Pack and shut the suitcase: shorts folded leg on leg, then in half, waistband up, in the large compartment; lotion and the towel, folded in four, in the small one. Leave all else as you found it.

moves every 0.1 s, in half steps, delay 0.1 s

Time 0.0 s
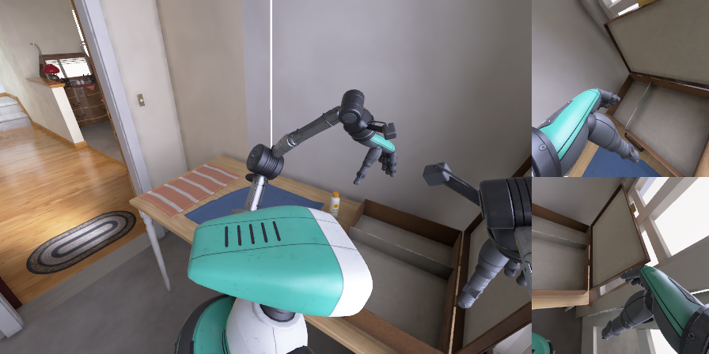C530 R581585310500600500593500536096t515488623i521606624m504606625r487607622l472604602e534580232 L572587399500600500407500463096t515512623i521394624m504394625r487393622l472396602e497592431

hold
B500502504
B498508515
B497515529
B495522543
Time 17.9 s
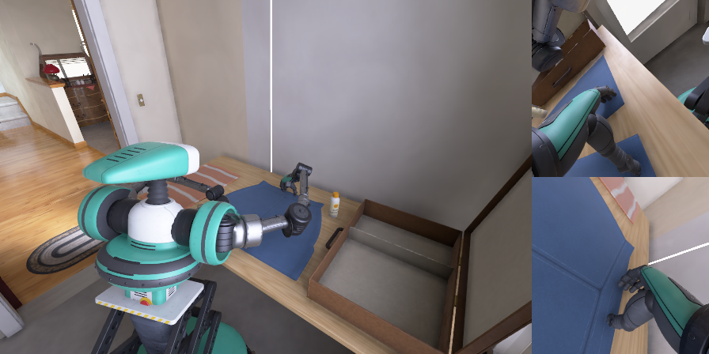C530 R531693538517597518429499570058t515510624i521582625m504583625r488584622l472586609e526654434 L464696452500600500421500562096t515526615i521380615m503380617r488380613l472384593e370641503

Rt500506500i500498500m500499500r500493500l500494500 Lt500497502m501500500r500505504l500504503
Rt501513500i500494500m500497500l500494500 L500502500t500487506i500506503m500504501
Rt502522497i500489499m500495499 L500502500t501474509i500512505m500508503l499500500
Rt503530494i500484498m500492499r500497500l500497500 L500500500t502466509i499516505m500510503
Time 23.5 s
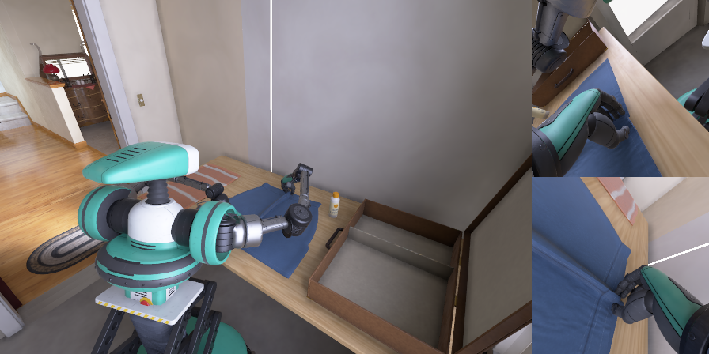C530 R530693538516597519428498570017t514531624i521562625m504563625r487563622l472565609e526654434 L464693452501600499421501562023t515470623i521432625m504431625r488434622l472433609e369641503

Lt500502501
Ri501503501 Lr500501500
Rt501501501i501500501m500499500r500498500l500498500 Lt500503500
Rt501504499i500499500r500495500l500495500 L500496500r500501500l500501500
Rt502515495i500493498m500496499r500495500l500495500 L502488500
Rt503527490i499486495m500493498r500496500l501496500 L506486501t500506501i500495501m500496501r500495501l500495501
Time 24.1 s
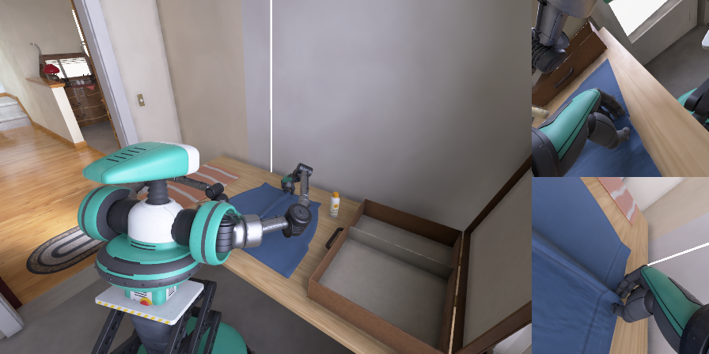C530 R530692538516597519428498570016t515531625i521562626m504562625r487561622l472563609e526654434 L464693452500600499421501562026t515473623i521432625m504432625r488437622l472435609e369640503

Rt504529487i499484494m500492497 L512486500t500514501i500487501m500486501r500488501l500486502
Rt503523489 L511492498t500520501i500481501m500484501r500475500l498477500
Rt503520490r500498500l500498500 Lt500516500i500485499m500484499l500483499
Rt502517493i500486496 Li500492499r500488499l502491498
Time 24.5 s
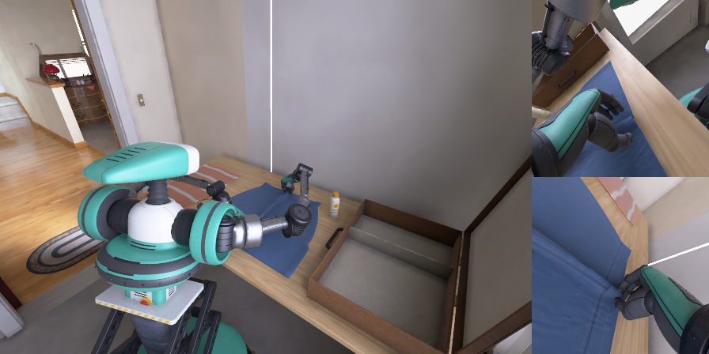C530 R530693538515597519428498570000t516543621i520560625m504557623r487557622l473559609e526654434 L466690452500600499421501562052t515486625i521419626m504420626r488424623l471420611e371640503

Rt503518492i500485495m501496499r500498500l500498500 Lt500499499i500502499m500500499r500500499l502499499
Rt503520491i500484495m501495499 Lt500502500i500498500m500497500r500497500l500496499
Rt502519491r500498500l500498500 Lt500505500i500495500m500495500r500495500l499494498
Rt502517492i499485495 Ll500495499
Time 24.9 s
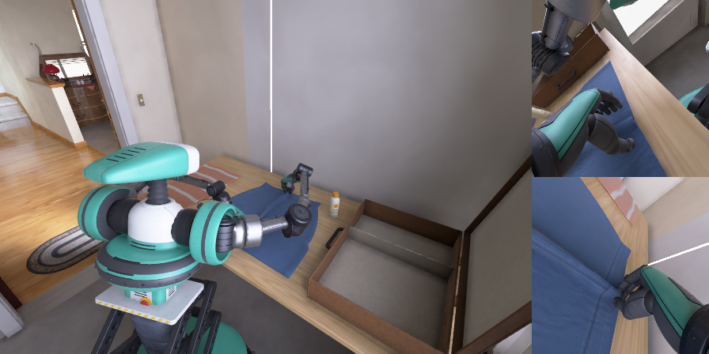C530 R531693538515597519428497570000t516543622i521560625m504557624r487555622l473557609e526654433 L466690452500600499421501562065t515493624i521413625m504413625r488413622l473411609e371640503

Rt501515494i498487496 Ll500498499
Rt501513495i499488496m500497499r500499500l500499500 Lr500499500
Rt501515494i499487496m500496499 Lt500502500i500499500m500498500r500498500l500497499
Rt503525487i499481492m500493497r500499500l500499500 Lt500503500i500497500m500497500r500496500l499494498
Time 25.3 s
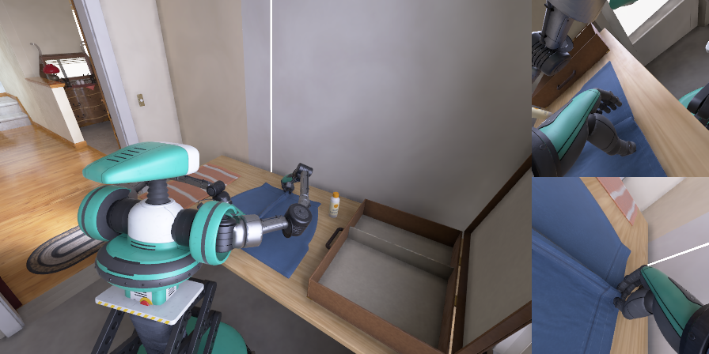C530 R530692538515597519428497570000t516543622i521559626m504556624r487553622l472555609e526654433 L465690452500600499421501562076t515499624i521408625m504408625r487408622l473409609e371640503

Rt503527486i498480492 Lr500497500
Rt503528485m500493496r500499500
hold
Ri502479492m501493497l500499500
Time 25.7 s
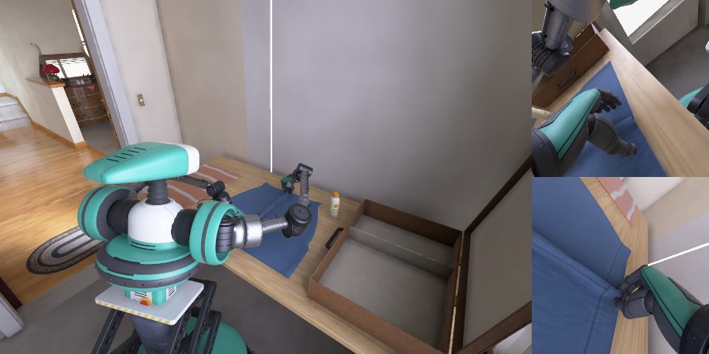C530 R530693538515597519428497570000t515543622i518559626m504555624r487552622l472554609e526654433 L465690452500600499421501562081t515502624i521405625m504405625r487404622l472404607e371640503

hold
hold
Rr500499500
Rt503528485i494481492m500492496
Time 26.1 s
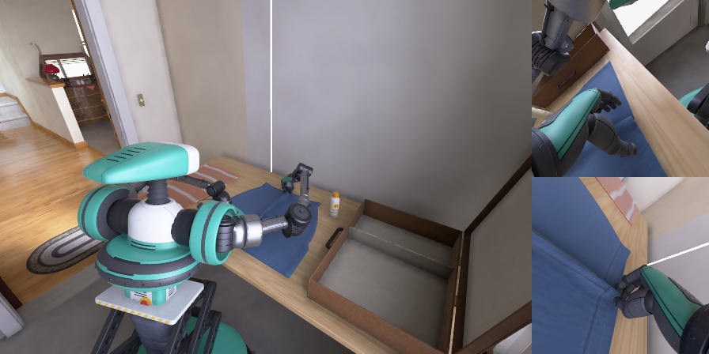C530 R530692539515597520428497570000t516544622i526557626m504555624r487552622l472553609e526654434 L465690452500600499421501562082t515502624i521405625m504405625r487404622l472404607e371640503

hold
Rl500499500 Lt500502500i500497500m500498500
Ri498479491 Lt500506500i500494500m500495501r500497500l500498499
Lt500508499i500494500m500492500r500493500l500496498
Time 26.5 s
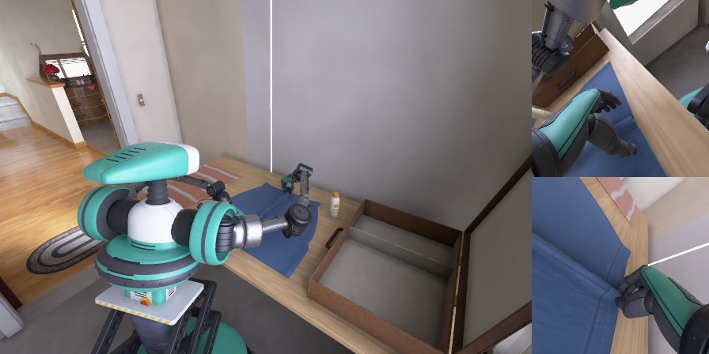C530 R530692538515597519428497570000t514544622i520558626m503554624r487551622l472553609e526654433 L465690452500600499421501562083t515502624i521404625m504404625r487404622l472404607e371640503

Lt500508499i500493499m500491500r500491500l500493497
Lr500493500l500493496
Lr500496500l500494497
hold
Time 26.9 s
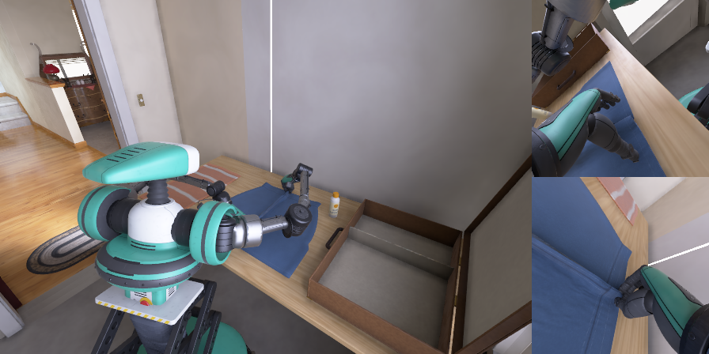C530 R530693538515597519428498569000t514544622i517559626m503553624r487551622l472552609e526654433 L465690452500600499421501562096t515512623i521394624m504394625r487395622l472398604e371640503

hold
Lt500498501i500503501m500503500r500502500l500502501
hold
L502502502t500495501i500503501m500504500r500504500l500503502
Lt500498501i500503501m500501500r500503500
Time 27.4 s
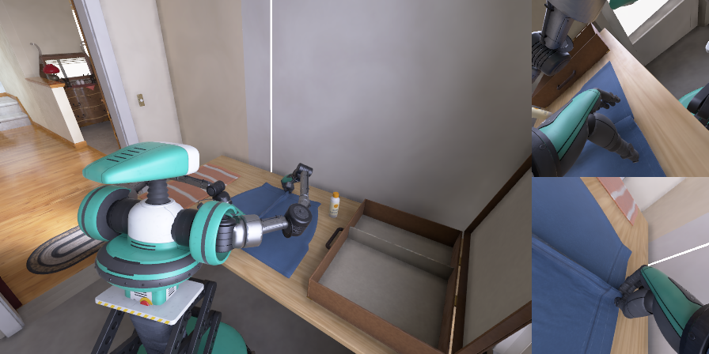C530 R530693538515597519428498569000t514544622i517559626m503553624r487551622l472552609e526654433 L465690452500600499421501562096t515511623i521396625m504396625r487395622l472397603e371640503

L500502500t500490502i500507501m500503500
L500502500t500498501i500501500m500501500
Lt500491502i500502500m500503500r500503500l500503501
L502502502t500501499i500500499m500503500
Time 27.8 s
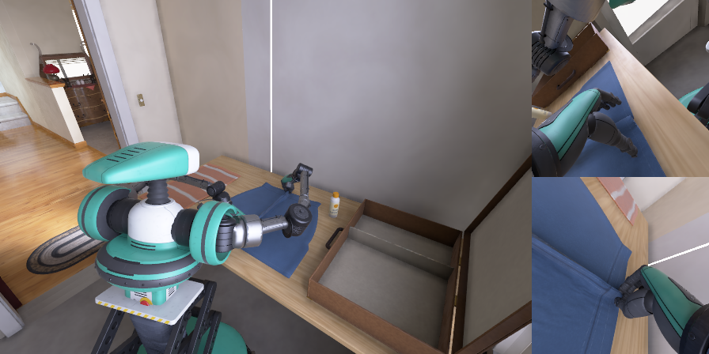C530 R530693538515597519428498569000t514544622i517559626m503553624r487551622l472552609e526654433 L466691452500600499421501562088t515504625i521402626m504399625r487398622l472399604e371640503

L502504500t500497500i500503500r500505500l500503502
L500506500t500505498i500499499r500500499
L500506500t500499499i500504500m500505500r500504500l500504502
L500504502t500498499r500504500l500501500
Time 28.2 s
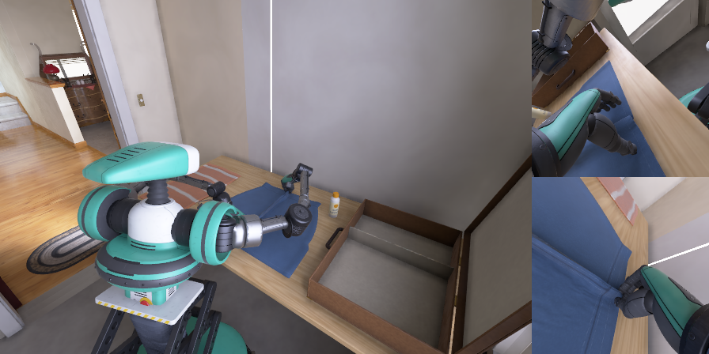C530 R530693538515597519428498569000t514544622i517559626m503553624r487551622l472552609e526654433 L466691452500600499421501562085t515502625i521403626m504402625r487402622l472402606e371640503

L502506502t500497500i500502500m500501500l500502501
L502508500t500488501i500506501m500503500
L500508500t500497500i500501500m500501500
L500508500t500492500i500504500m500503500r500505500l500505502
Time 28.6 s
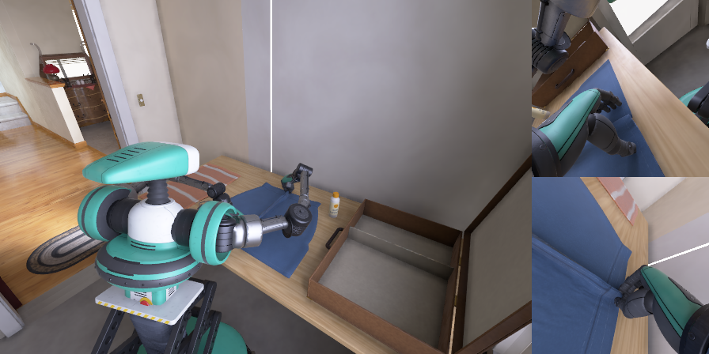C530 R530693538515597519428498569000t514544622i517559626m503553624r487551622l472552609e526654433 L466693452500600499421501562076t515498625i521407626m504405625r487406622l472405607e371641503

Lm500503500r500506500l500505502
L500506502t500496500r500506500l500505502
Lm500503500r500504500l500504501
L502506500t500498500r500503500
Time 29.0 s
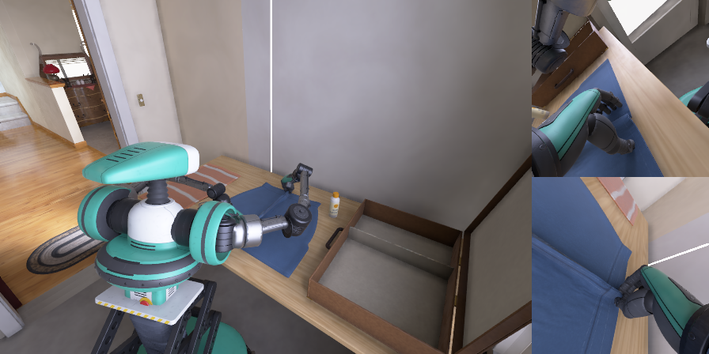C530 R530693538515597519428498569000t514544622i517559626m503553624r487551622l472552609e526654434 L465693452500600500421501562070t515494624i521410626m504408625r488412622l472410609e371641503

hold
Lt500498500
L500506502t500499500i500499500r500498500l500498499
Lt500498500m500501500
Lt500494500i500502500m500502500r500501500l500501500
Lt500490500i500504500m500503500
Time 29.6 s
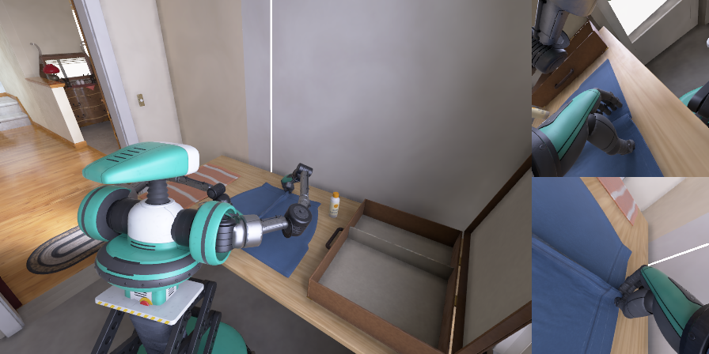C530 R530693538515597519428498569000t514544622i517559626m503553624r487551622l472552609e526654433 L466693452500600500421501562070t515495624i521411626m504409625r488413622l472411609e371641503

hold
Lt501487500i500506500m500505500r500502500l500502500
Lt501488500i500506500m500505500r500503500l500503500
Lt502485499i500508500m500506500r500503500l500503500
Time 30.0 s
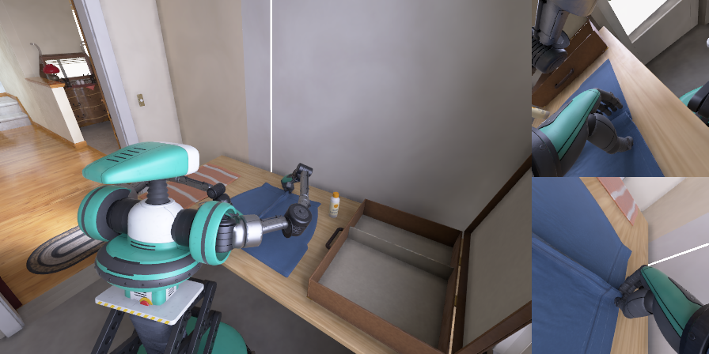C530 R530693538515597519428498569000t514544622i517559626m503553624r487551622l472552609e526654434 L466693452500600500421500562058t514487624i521415626m504413625r488416622l472415609e371641503

Lt501490499m500505500r500505500l500504500
Lt501494499m500505500r500506500l500505500
Lt501498500i500504499m500505500r500506500l500506500
Lt501500500l500504500
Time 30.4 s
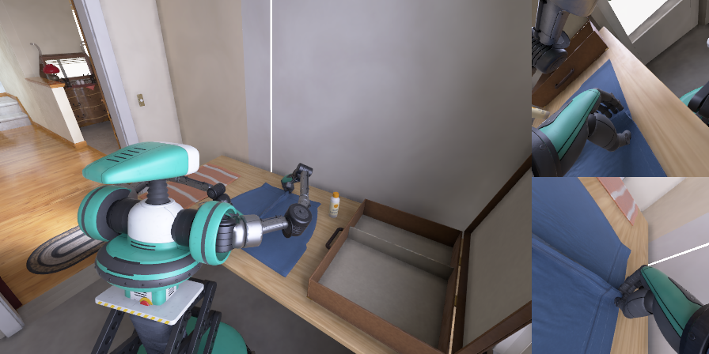C530 R530693538515597519428498569000t514544622i517559626m503553624r487551622l472552609e526654433 L466693452501600499421501562044t515478623i521420626m504418625r488422622l472420609e371641503

Lt501502501i500501500m500502500r499500500l500499500
Lt500506500i500499500r500497500l500496500
Lt500508500i500498500r500495500l500495500
Lt500508500
Lt501507501i501498500
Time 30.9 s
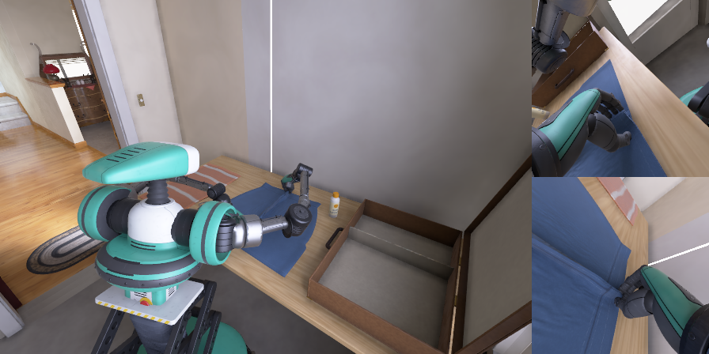C530 R530693538515597519428498569000t514544622i517559626m503553624r487551622l472552609e526654433 L466693452501600499421501562045t514481623i520422625m504420625r487421622l472419609e371641503

Lt501500501i501500500r500503500l500503500
Lt501494500i500503500m500501500r500506500l500506500
Lt501490499i500505500m500502500
Lt501488499i500506500m500503500
